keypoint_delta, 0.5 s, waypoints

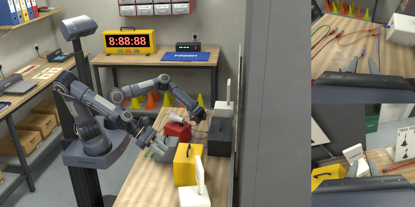R -28 806 1138, 75 57 -33, -41 0 -91, 32. L 211 1084 1875, 7 67 73, 100 0 -10, 32. Base. Camera 1957, -3 45 89, 100 8 0

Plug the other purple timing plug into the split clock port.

R500500500 L502529547504500497504500500 B500500500
